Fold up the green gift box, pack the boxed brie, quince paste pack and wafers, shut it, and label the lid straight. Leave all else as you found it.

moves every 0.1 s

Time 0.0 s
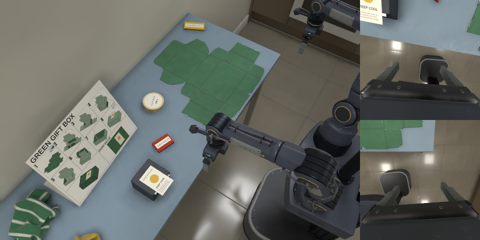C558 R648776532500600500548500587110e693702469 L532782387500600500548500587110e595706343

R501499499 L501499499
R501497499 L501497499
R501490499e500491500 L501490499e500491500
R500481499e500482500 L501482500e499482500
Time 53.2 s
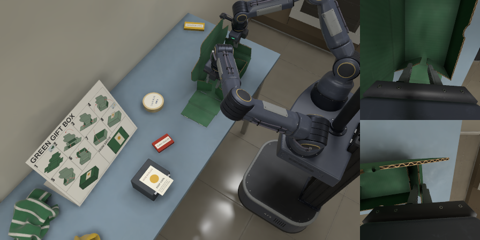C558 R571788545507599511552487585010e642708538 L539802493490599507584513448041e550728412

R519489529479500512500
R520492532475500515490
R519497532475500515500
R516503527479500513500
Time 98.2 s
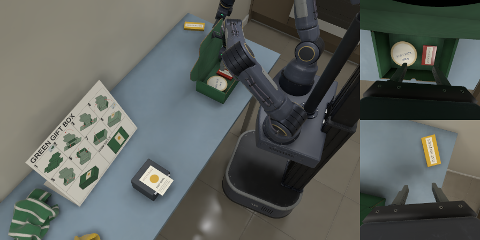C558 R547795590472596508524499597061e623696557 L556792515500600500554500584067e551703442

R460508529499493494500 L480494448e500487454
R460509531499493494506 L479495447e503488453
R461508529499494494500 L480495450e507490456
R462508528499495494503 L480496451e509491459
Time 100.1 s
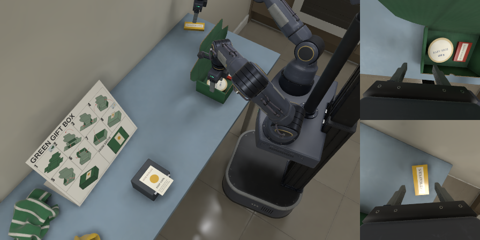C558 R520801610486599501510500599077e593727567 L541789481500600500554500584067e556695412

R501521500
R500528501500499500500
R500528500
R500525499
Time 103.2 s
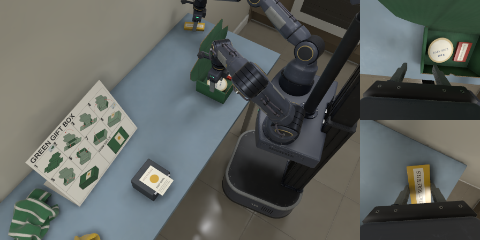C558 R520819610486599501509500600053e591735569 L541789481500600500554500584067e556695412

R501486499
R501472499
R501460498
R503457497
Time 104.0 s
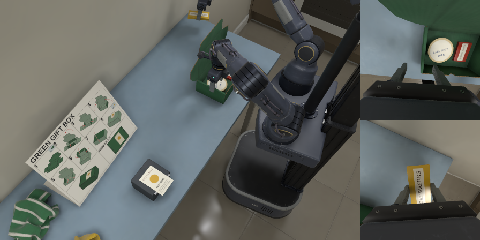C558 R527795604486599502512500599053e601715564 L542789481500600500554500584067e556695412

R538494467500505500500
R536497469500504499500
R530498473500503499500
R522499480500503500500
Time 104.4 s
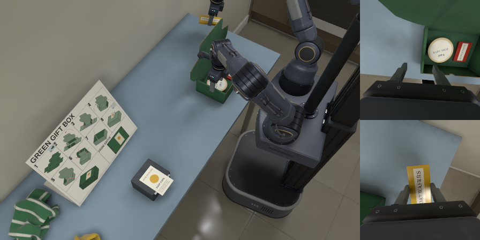C558 R541793592486599503518499598053e613701558 L542789481500600500554500584067e556695412

R512499490
hold
hold
hold
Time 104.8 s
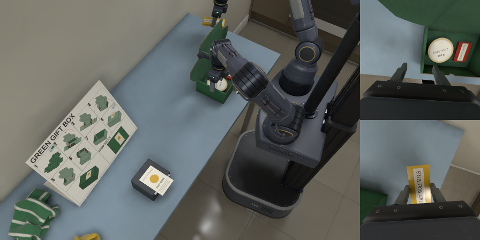C558 R544793589486599503520500598053e616699557 L541789481500600500554500584067e556696412

hold
R501499499
B496501498
B485502492
R502498498500500500500 B470505483
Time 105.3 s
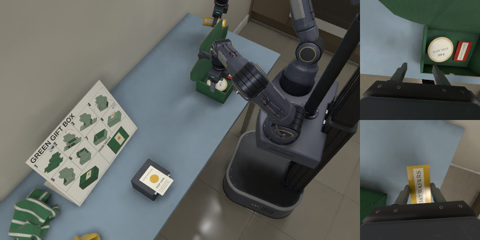C558 R547794589486599503521500598053e619699556 L543790481500600500554500584067e557695412

B456508475
R503497498 B447510470
B445510468
B449509470
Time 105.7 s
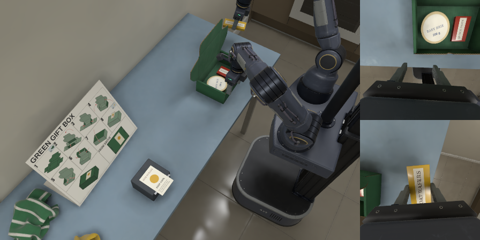C558 R576793584486599504529500596053e644699545 L563789476500600500561500579067e571695407

B458507476
B471505484
B487502492
hold
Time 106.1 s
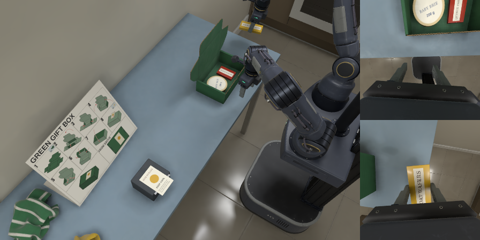C558 R593793579486599505534500594053e659699538 L575789473500600500565500576067e579696403

hold
hold
hold
R495498488500501500500
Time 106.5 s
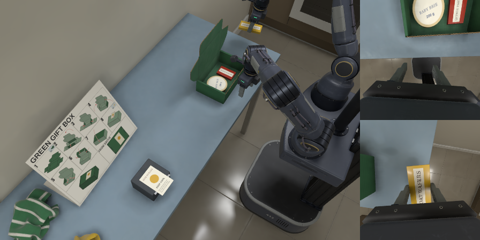C558 R593793580487599505534500594053e658699538 L574789474500600500565500576067e579695404

R487500476500503500500
R480500464500504500500
R477498457500504500500 L500500499
R474498452500505500500
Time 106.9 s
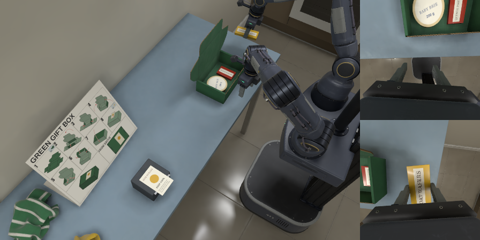C558 R585793567487599505538500592053e654697534 L574789474500600500565500576067e579696404

R474499453500505500500
R475499454500505500500
R474499453500505500500
R475499453500505500500
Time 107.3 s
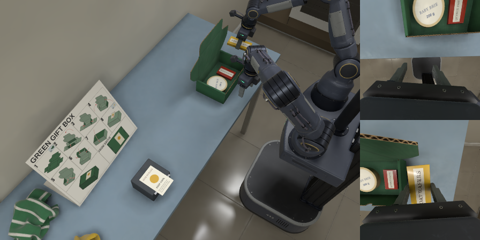C558 R574793547488599507545499589053e647696526 L574789474500600500565500576067e579696404

R475499453500505500500
R475499455500505501500
R476499458500504501500
R482499468499503500500
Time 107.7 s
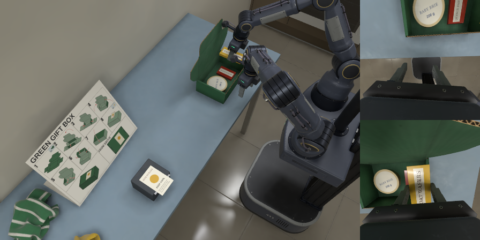C558 R564793531488599508551499586053e638697516 L574789474500600500565500576067e579696404

R489499478499502500500
R495499489
hold
hold
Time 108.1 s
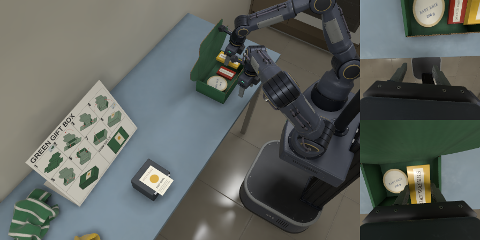C558 R560793523488599507553500585053e635697514 L574789473500600500565500576067e579696404

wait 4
R501499501
hold
hold
hold
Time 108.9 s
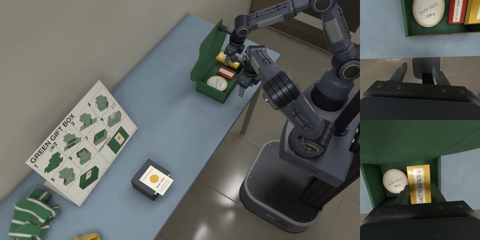C558 R560793523488599507553500585053e636697514 L574789474500600500565500576067e579696404

R501511500501500500500
R501522501
R502529500
R502529500
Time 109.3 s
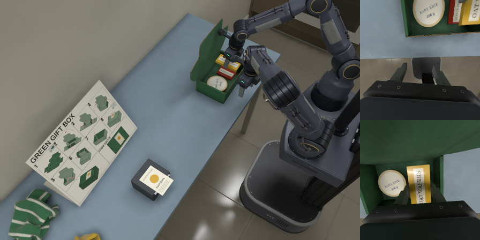C558 R560801523489599508553499585053e632700514 L574790473500600500565500576067e579696404

R501529500
R501528500
R501522500
R501514500
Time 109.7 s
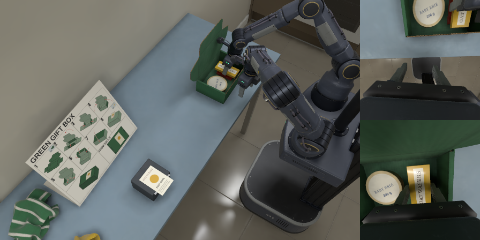C558 R560812523489599508553499585053e627704515 L574790474500600500565500576067e579696404

R501508500
R501506500
R501503500
R501501499500500500513
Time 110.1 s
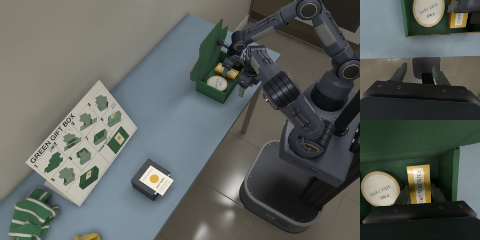C558 R560815523488599508553500585053e626706515 L574789473500600500565500576067e579695404

hold
hold
hold
hold
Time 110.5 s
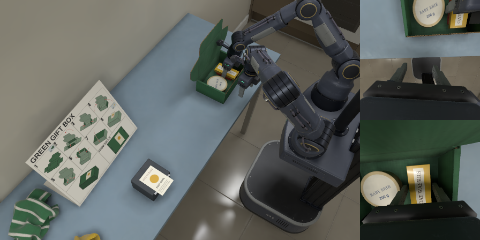C558 R560815523489599508553500585066e626706515 L574790474500600500565500576067e579696404

hold
R501499500
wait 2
Re501502507
Re503505515
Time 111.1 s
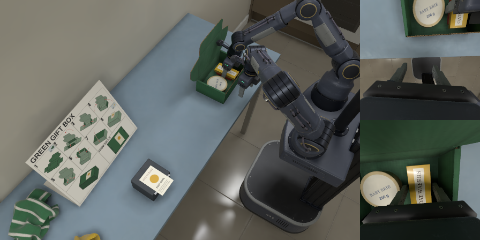C558 R560815523489599508553499585066e626706516 L574789473500600500565500576067e579695404

Re505507521
Re505508524
Re505509524
Re505511523
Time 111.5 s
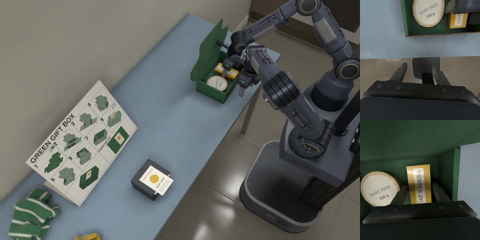C558 R560815523489599508553499585066e628709525 L574789474500600500565500576067e579695404

Re505513523
Re503510518
hold
hold
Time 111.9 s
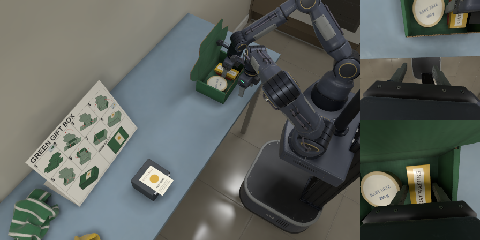C558 R560815523488599508553499585066e630712531 L574789474500600500565500576067e579695404

hold
hold
R501484500 L489492501503508500495
R500467500 L476485502506516501492
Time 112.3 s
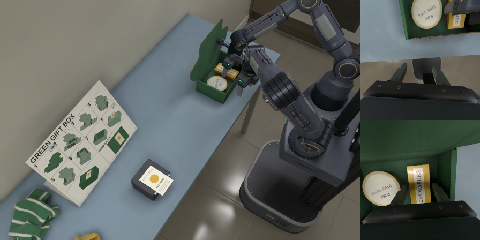C558 R560811524488599508553499585066e630711531 L571788474500600503570498571067e579696403

R500453500 L463478501508524501500
R502451501499499501495 L457476502509528501500
R504455507499491502500 L454474503510530501492
R507459515499482504492 L453473503511531502500
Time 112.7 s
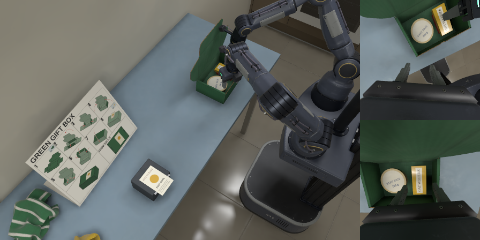C558 R561792525485599506545501589066e639704531 L553777475503599516593492536051e576698395

R511464522498474505500 L453473503511532502492e481520487
R513468525498470506500 L455474504511531502500e476525493
R513470527498467507492 L454475505511531502492
R513470527498467507500e530505523 L454477507510530502500
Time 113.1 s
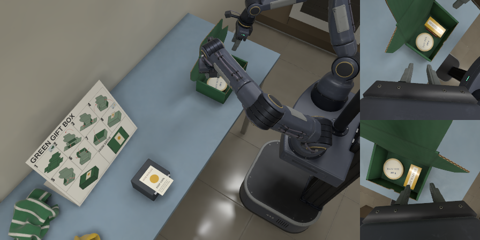C558 R565779536476597495502506600050e654701539 L533766477511595529599492491035e567707391

R514469528498466507492 L454484514510531502495
R513470527498466506500 L457492520510530501500
R508473526498466506492 L465499521509525501500
R502477526498466507500 L474502518507519501500
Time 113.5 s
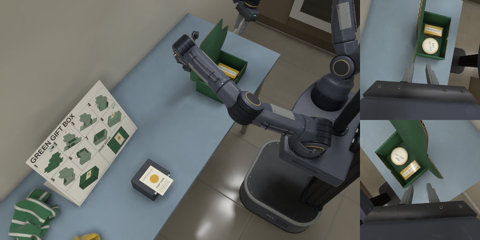C558 R569767548474594479455507589034e662705547 L516764484523591535588496453030e556722404

R490485524498467507496 L487501511504511502500
R479493522498467507500 L497500504
R473499518499470506500
R475502514499476505500
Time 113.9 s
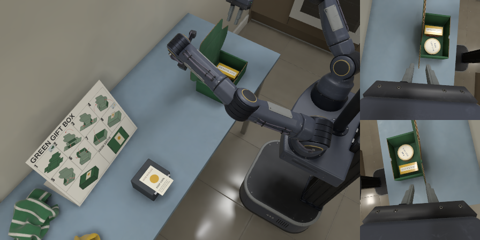C558 R561764557477591465420503560030e651718553 L513764486524590536585499447030e554726410

R484502507500485503500 L501499499500500500500
hold
hold
hold
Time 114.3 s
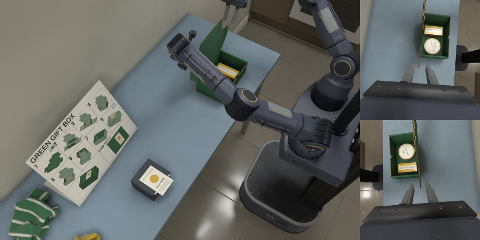C558 R558764558479591463415502553030e643723552 L513764486524590536585498447030e554726410

hold
hold
L502500500
R500499498 L502500501
hold
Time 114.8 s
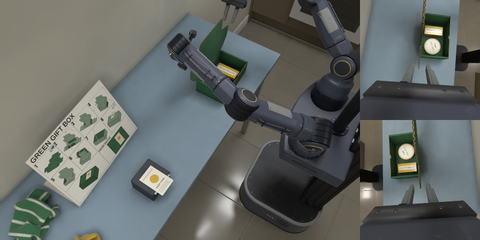C558 R558764558479591463415502553030e643723552 L514764486524590536585498447030e554726410

hold
hold
R500507496 L503507502
R499515493 L505515505
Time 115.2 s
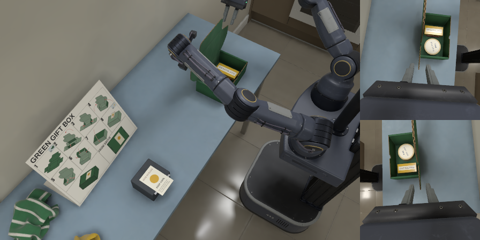C558 R557766557479591463415502553030e643723552 L514766487524590535585498447030e554726410

R498520492 L506520507
R498520491 L507520507499500500500
R498518491 L506518507
R498515493 L505515506
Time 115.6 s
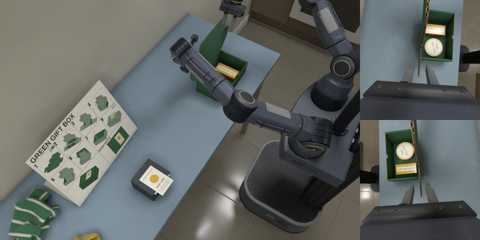C558 R556774554479591463415502553030e644724553 L516774490524591535585498447030e553728410

R499509496 L503509503
hold
R502499499
R502499499500500500492 L501499500500500500492
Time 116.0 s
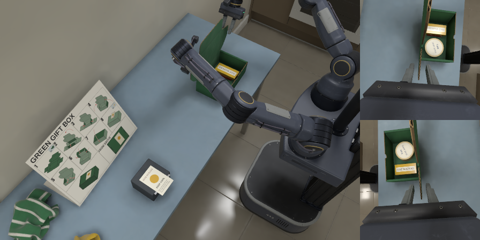C558 R556776553479591463415502553030e644725554 L516776491524591535585498447030e553729410

R501499499
hold
hold
R501499499500500500493 L502499499500500500493
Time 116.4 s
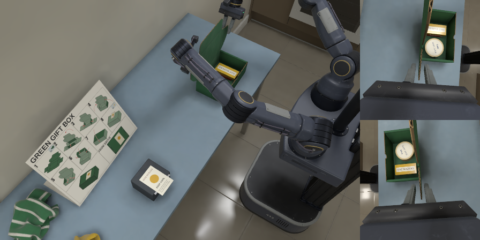C558 R556776553479591463415502553022e644725554 L516776491524591535585498447022e552729410

hold
hold
R501499500500500500493 L501499499501500500493
hold
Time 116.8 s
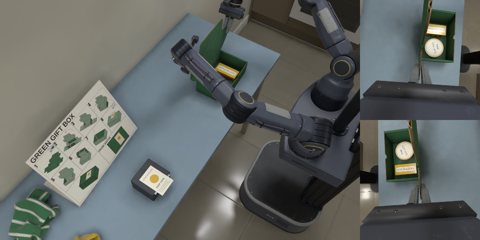C558 R556776553479591463415502553007e644725554 L517776491524590535585498447007e552729410

R501499499500500500497 L501499499500500500497
hold
R502499499500501500500 L501499499500499500500
R503500497500508500497 L503499499500493501500
